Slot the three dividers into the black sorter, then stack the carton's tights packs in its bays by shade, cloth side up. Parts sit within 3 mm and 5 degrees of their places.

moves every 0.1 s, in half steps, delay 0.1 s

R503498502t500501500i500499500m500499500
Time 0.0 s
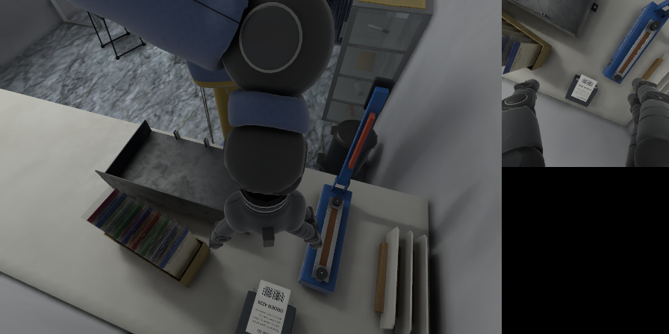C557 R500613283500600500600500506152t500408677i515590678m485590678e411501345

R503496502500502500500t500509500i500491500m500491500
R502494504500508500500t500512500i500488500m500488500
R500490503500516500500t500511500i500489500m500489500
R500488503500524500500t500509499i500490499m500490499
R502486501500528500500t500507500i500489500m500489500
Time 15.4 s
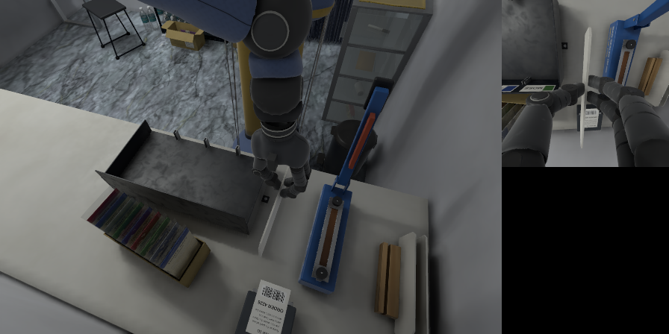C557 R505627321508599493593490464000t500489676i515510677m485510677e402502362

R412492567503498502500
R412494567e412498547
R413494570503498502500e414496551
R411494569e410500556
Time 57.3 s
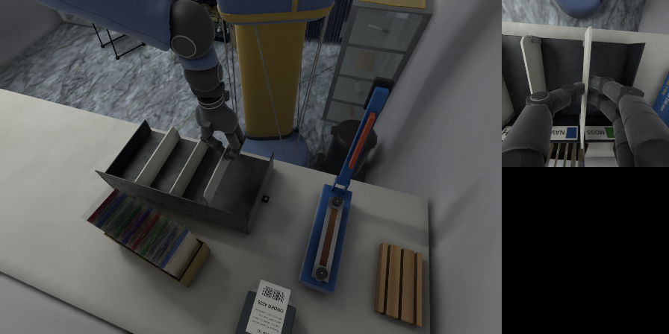C557 R473648357505600498594494466000t500490676i515510677m485510677e371520376

R499500492498500499500
R499502492
R499502494498500499500
R500504497
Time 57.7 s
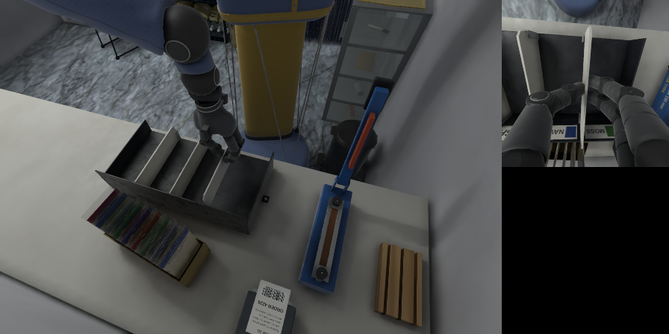C557 R472649355506600497594493466000t500490676i515510677m485510677e370521377

R501506498498500499500
R502508501
R502508501
R502508501
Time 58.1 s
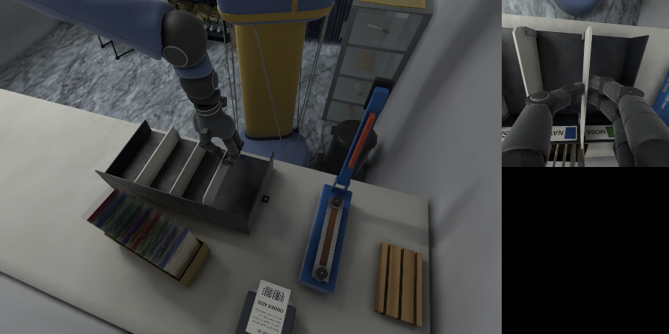C557 R472650355507600497594492466000t500490676i515510677m485510677e370522377

R503508502
R503508502i500485493m500485494
R502508501
R500508503
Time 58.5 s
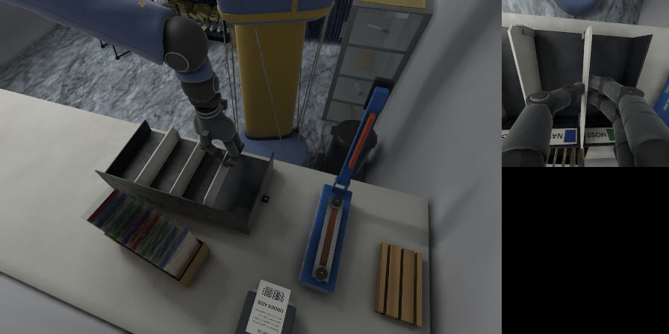C557 R472653355507600496594492466000t500490676i515510677m485510677e370524377

R500508503
R502510501
R503510502
R503508502e500506500
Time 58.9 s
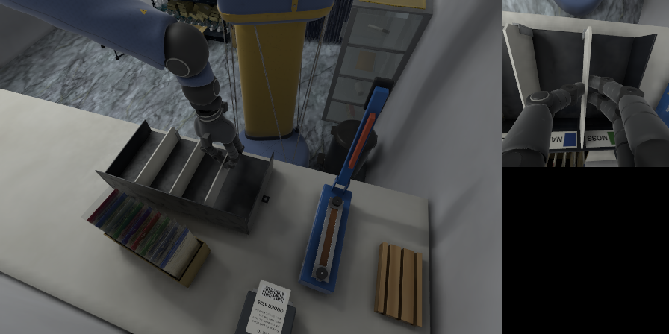C557 R472655355507600496594492466000t500489676i515510677m485510678e370526377

R502508501e496506502
R502508501e496506502
R500508503
R500508503
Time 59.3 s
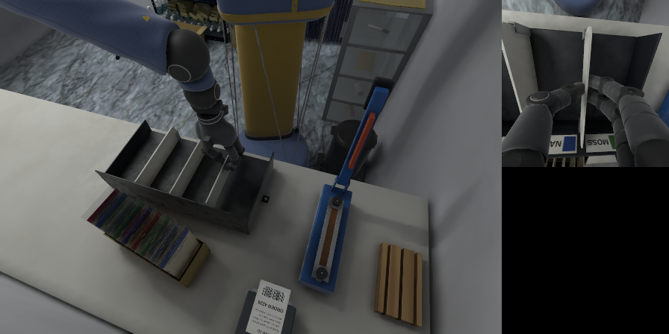C557 R472658355507600496594492466000t500489676i515510677m485510678e371527376

R503508502
R503508502
R503508502
R502508501
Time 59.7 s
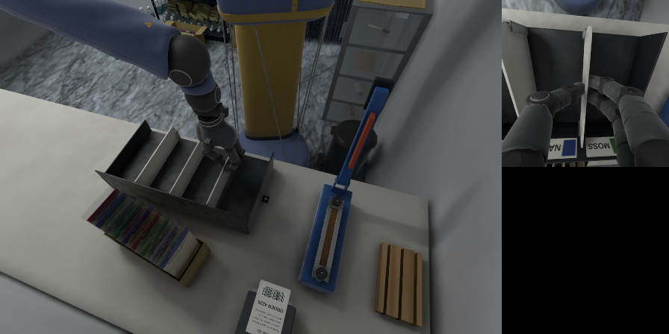C557 R472660355507600496594492466000t500489676i515510677m485510678e371528376

R502508501
R500508503
R502506504
R502498501
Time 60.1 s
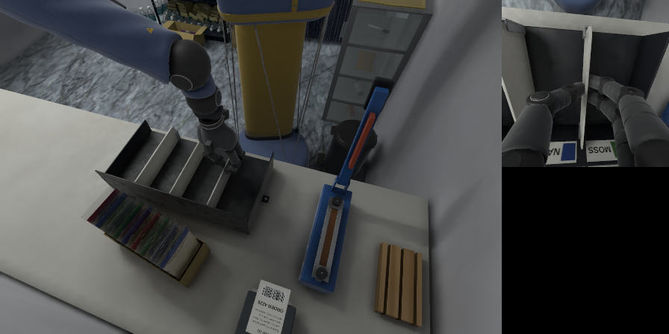C557 R472662355507600496594492466000t500490675i515510677m485510678e371529376

hold
R502498501
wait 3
Rt500517492m500486494
Rt500509496i500493497m500493497
Rt500499500i500501500m500500501
Rt500498500i500502500m500502500
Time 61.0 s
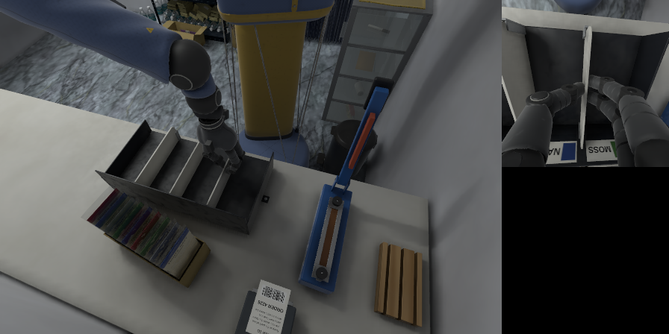C557 R472662355507600496594492466000t500489676i515510677m485510678e371529376

Rt500497500i500503500m500503500
Rt500497500i500503500m500504500
Rt500491500i500509500m500509500
Rt500487500i500512500m500512500
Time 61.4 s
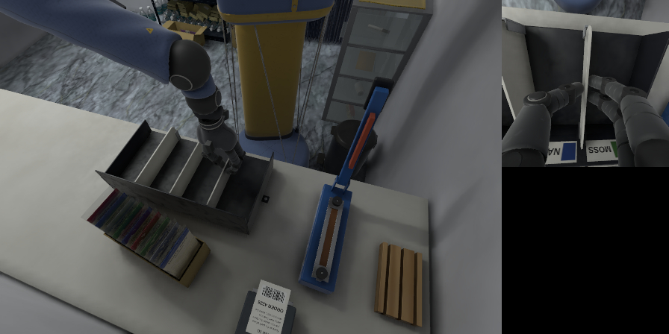C557 R472662354507600496594492466008t500484676i515515677m485515678e371530376

hold
Rt500494501i500507501
Rt500498501m500503500
hold
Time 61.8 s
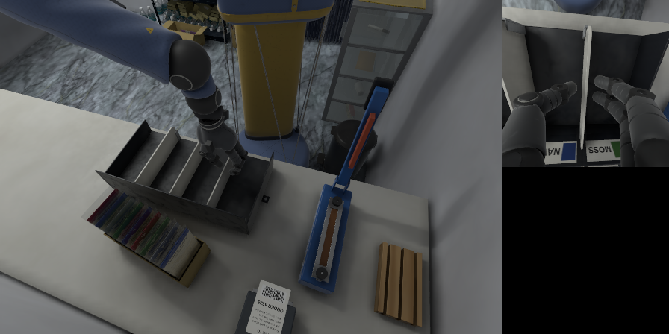C557 R472662355507600496594492466029t500474677i515525678m485525678e371530376

hold
hold
hold
hold
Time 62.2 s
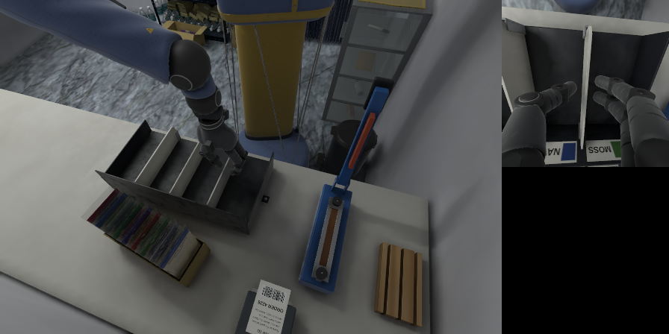C557 R472662355507600496594492466029t500473677i515526678m485525678e371530376

hold
R502494504
R502488504
R503480502
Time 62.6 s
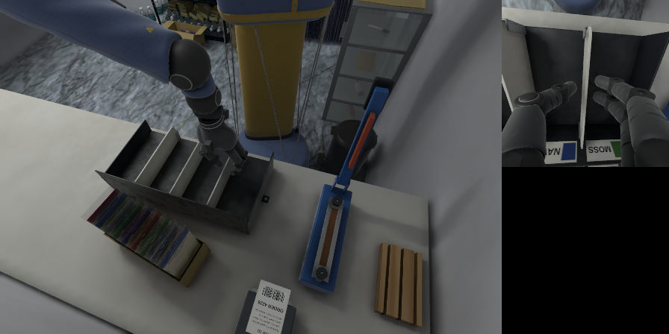C557 R472661355507600496594492466029t500473677i515526678m485525678e371529376

R502472501
R500462497
R499452492t500496500i500504500m500504500
R494442481t500488500i500512500m500512500e489464512
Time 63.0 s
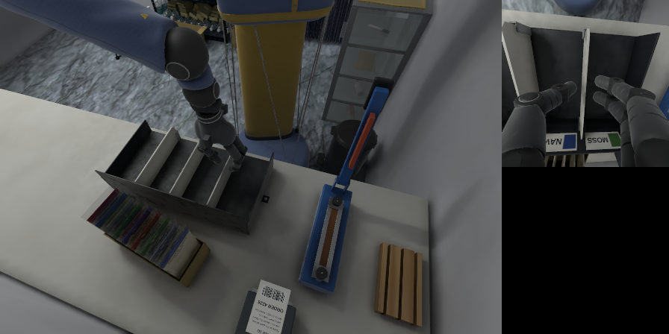C557 R471654354507600496594492466030t500473677i515526678m485526678e370525377

R491432469t500480500i500520500m500520500e484456516
R487420453t500475500i500525500m500525500e488452516
R484414447t500473500i500528500m500528500e487452518
R482410440t500475500i500525500m500525500e490452517
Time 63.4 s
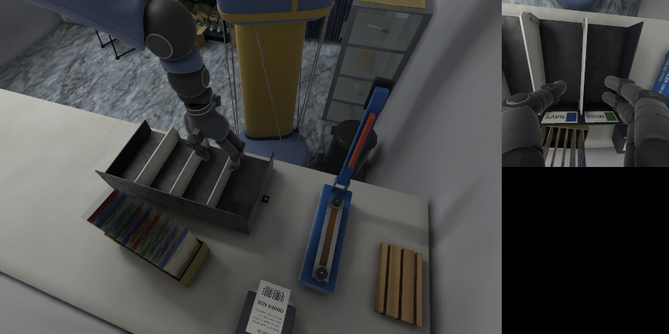C557 R469641346507600496594492466073t500451677i515547679m485547678e368518379

R480412442e490456517
R483420448i500508499e495462514
R488434459e499472509
R494452471e502480504
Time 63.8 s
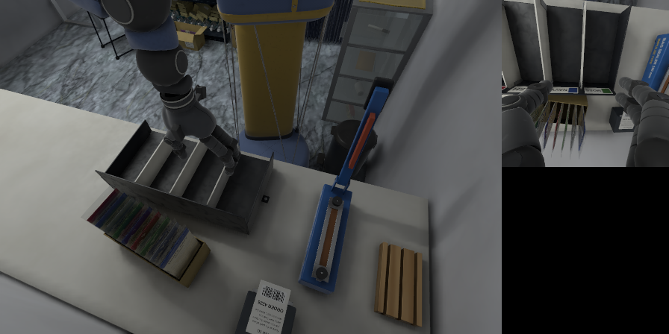C557 R464622334507600497594492466113t500431677i515567678m485567678e366506383

R497468480e500488503
Re499496502
R500494500
hold
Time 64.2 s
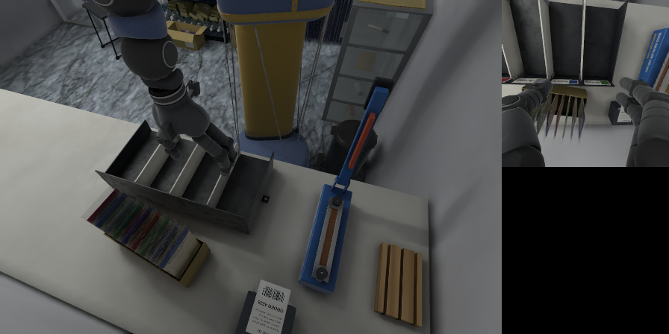C557 R463618331507600497594492466114t500431677i515567678m485567678e366504384

hold
B496499495
B484497482
B471496468
B465495461
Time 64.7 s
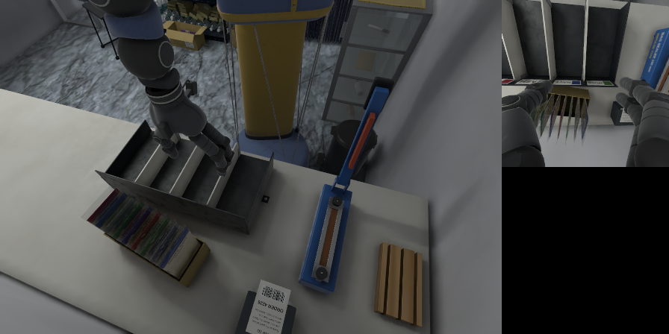C557 R459619333507600497593493464114t500431677i515567678m485567678e363504389

B470496467
B484497483
hold
hold
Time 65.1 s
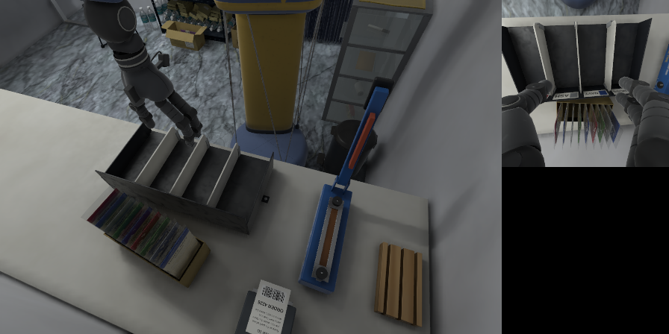C557 R442617354507600494590491457114t500431677i515567678m485567678e353504413

hold
hold
hold
hold
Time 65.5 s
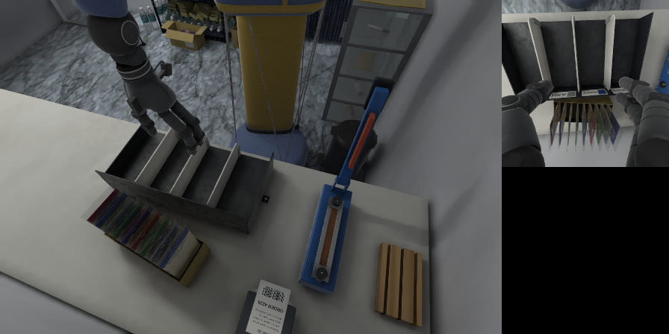C557 R443619351506600496590492456114t500431677i515567678m485567678e352504414

hold
hold
hold
hold
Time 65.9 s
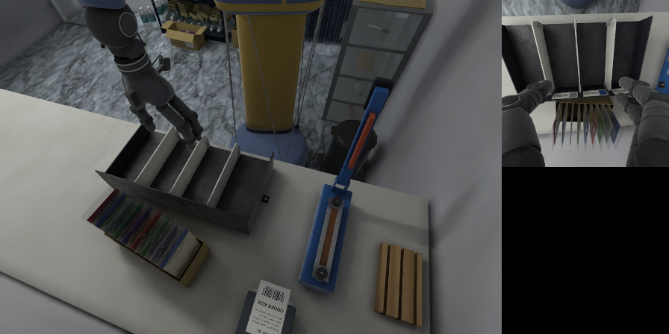C557 R443618352507600496590492456114t500431677i515567678m485567678e352504414

R496498502497498500500
R487498501494494498500
R476502492488486496500
R465508487482480494500
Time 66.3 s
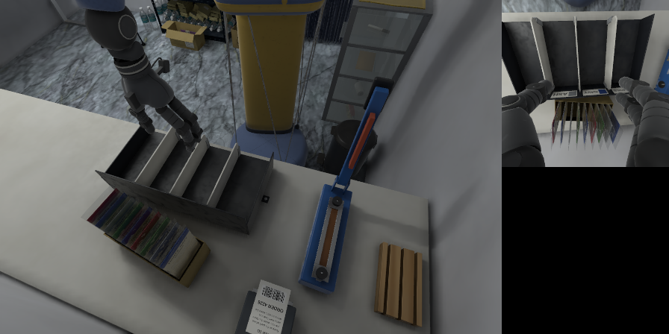C557 R441619351507599493591490459114t500431677i515567678m485567678e349505417

R456512483477474494500
R451514479475472494500
R448514477473470493500e441534576
R448514477473470493500
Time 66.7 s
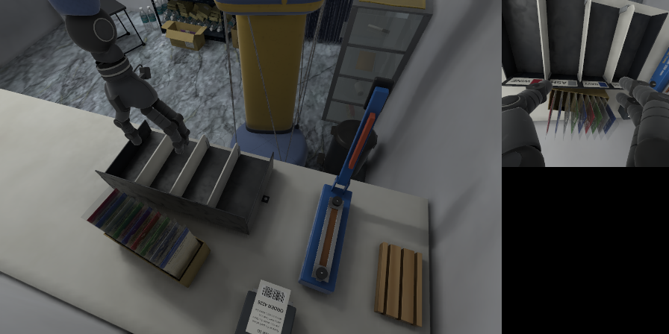C557 R431622346514597480596482480114t500431677i515567678m485567678e337511431

R449514478473470493500
R449516478472470495500
R449518478473470493500
R450518477473472493500
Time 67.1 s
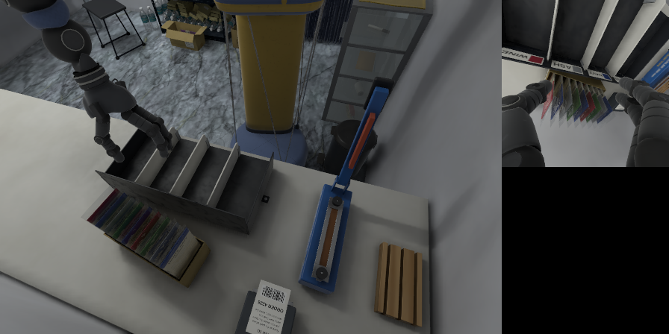C557 R422625342523592468597477502114t500431677i515567678m485567678e329517443

R453520476471470492500
R455520477471470492500
R455522477473470493500e475534559
R456522476473470493500e481530548
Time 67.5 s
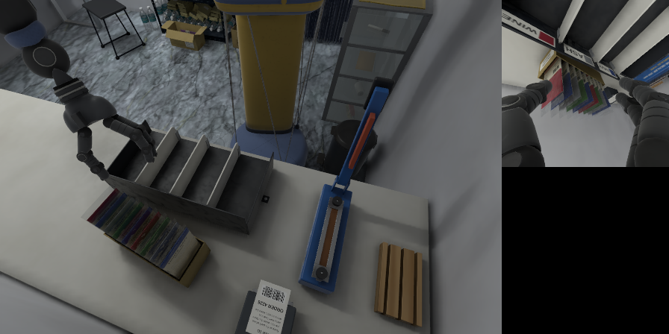C557 R410630336537582457592475531114t500431677i515567678m485567678e321527460

R459522475473470493500e487528535
R460522476471470492500e489526529
R464524474471470492500
R469524475473470493500
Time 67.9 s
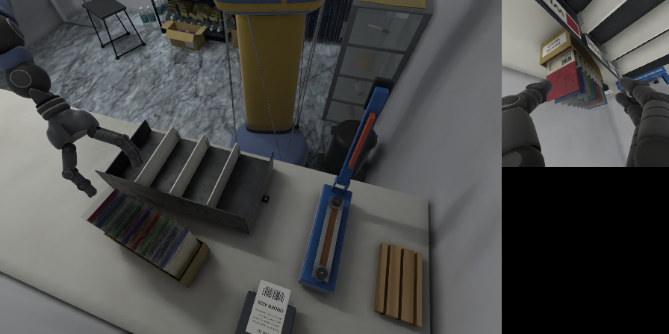C557 R401635330550571452581479555114t500431677i515567678m485567678e319532466

R473524473473470493500
R475524472474470491500
R478524472474472491500
R483524473473472493500
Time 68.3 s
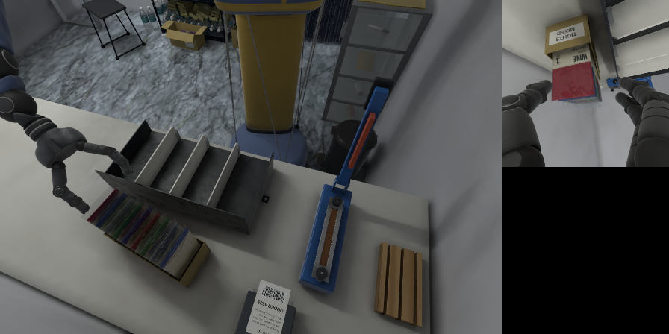C557 R395640324565560452566487574114t500431677i515567678m485567678e320537462

R486522475476474495500
R486518478479478495500
R492512484486484495500
R496506492491490496500
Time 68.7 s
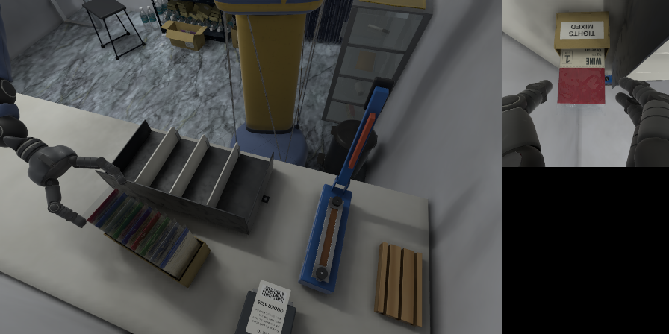C557 R392645319575550456551498586114t500431677i515567678m485567678e323542455

R501500496
hold
hold
hold
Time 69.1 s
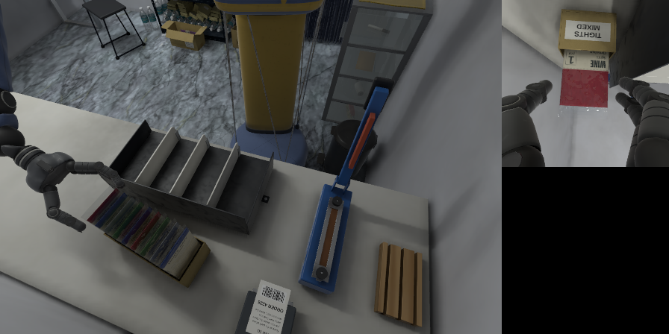C557 R392646318577547458548500588114t500431677i515567678m485567678e323543454

hold
hold
R500496503
hold
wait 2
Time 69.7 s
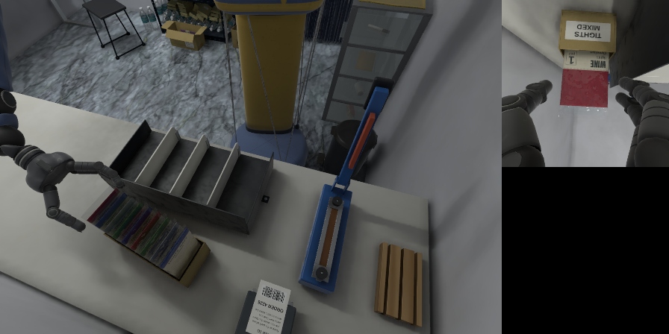C557 R391646318577548457549500587114t500431677i515567678m485567678e323543454

R506498499
R512500497
R520506492
R527510490
R531512488e514510471
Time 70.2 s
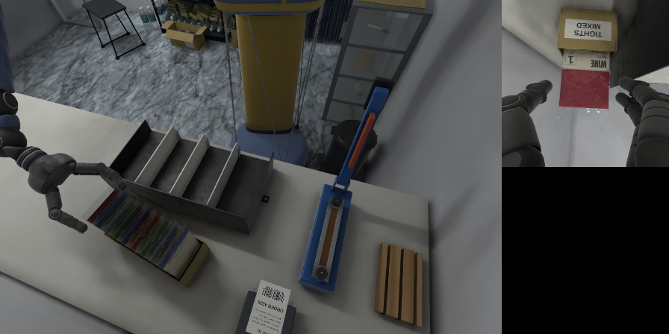C557 R393647317577547457549500587114t500431677i515567678m485567678e324544453

R531512488
R524508490
R515504496
hold
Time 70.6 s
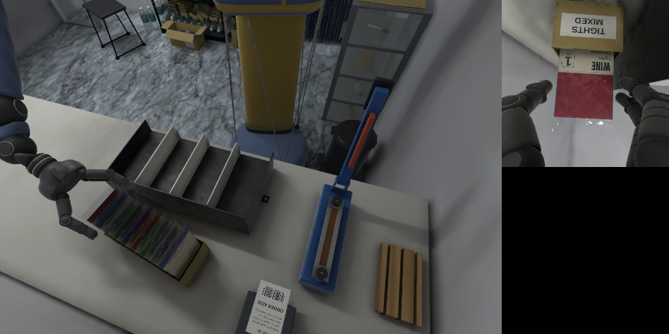C557 R399650314577548458548500587114t500431677i515567678m485567678e326545448

hold
Rt500506500i500496500m500496500
Rt500514500i500488500m500489500
Ri500488500m500489500
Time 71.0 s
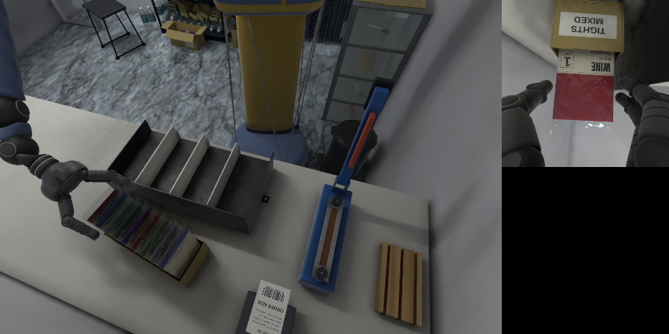C557 R399650314577548457549500587110t500433677i515566678m485566678e326545448

Ri500488500m500488500
Rt500494500i500499500m500501500
Rt500497500i500496500m500500501
Rt500503500i500494500m500498500
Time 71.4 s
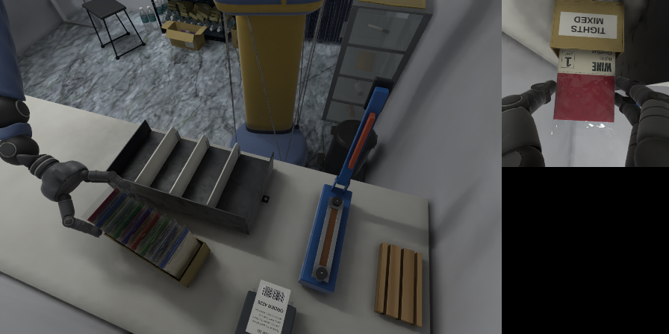C557 R399650314577548457549500587097t500438677i515559678m485556678e326545448

Rt500511499i500489500m500491499
Ri500489500m500491499
Rt500511500i500487500m500493500
Ri500486500m500494500
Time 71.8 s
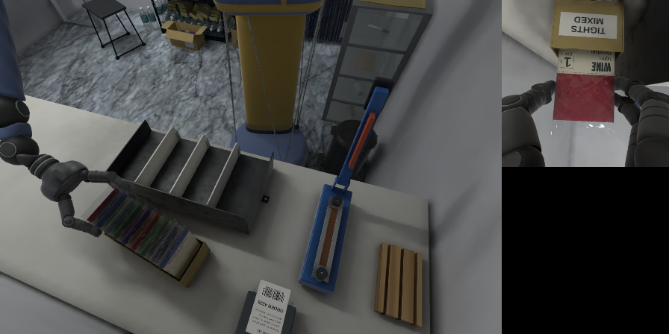C557 R399650314577548457549500587092t500440677i515557678m485551678e326545448

Rt500511500m500495500
hold
R503494502
R503484502
R502472501
R502448501
R503426502
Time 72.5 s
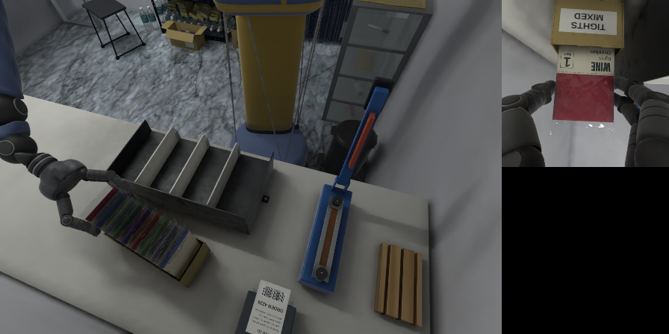C557 R399647314577548457549500587091t500440677i515557678m485551678e325543449

R502406504
R499398504503500502500
R499402509509504504500e489454522
R495410514514508505500
